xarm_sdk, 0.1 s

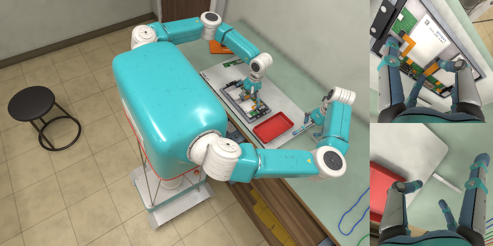R 573 -280 65, 1 -2 -100, -13 -99 2, 49, tips 0 -31 123, 93 0 112, 0 31 123, -94 0 110. L 445 6 48, 1 0 -100, -100 -5 -1, 38, tips 0 25 122, 80 0 120, 0 -27 124, -77 0 121. Base. Camera -171 -426 889, 27 44 -85, 88 -48 3
right.set_servo_cartesian([573.4, -280.5, 65.0, 179.1, -0.8, -7.3])
right.set_gripper_position(332)
right.move_thumb(0.0, -31.3, 123.0)
right.move_index(92.9, 0.0, 111.5)
right.move_middle(0.0, 31.4, 123.1)
right.move_ring(-94.4, 0.0, 110.2)
left.set_servo_cartesian([444.7, 6.5, 47.7, -179.3, 0.1, -87.3])
left.set_gripper_position(256)
left.move_thumb(0.0, 24.7, 122.4)
left.move_index(80.2, 0.0, 120.0)
left.move_middle(0.0, -26.7, 123.5)
left.move_ring(-77.4, 0.0, 121.1)
base.move(0.0, 0.0, 0.0)

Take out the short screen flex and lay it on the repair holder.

right.set_servo_cartesian([552.2, -242.7, 65.4, 179.0, -1.2, -15.8])
right.move_thumb(0.0, -31.4, 123.0)
right.move_index(96.0, 0.0, 108.5)
right.move_middle(0.0, 31.6, 123.1)
right.move_ring(-97.2, 0.0, 107.3)
left.set_servo_cartesian([443.8, 7.8, 53.2, -179.3, 0.1, -87.3])
left.set_gripper_position(158)
left.move_thumb(0.0, -7.8, 99.8)
left.move_index(78.2, 0.0, 120.9)
left.move_middle(0.0, 18.7, 86.4)
left.move_ring(-75.4, 0.0, 122.1)
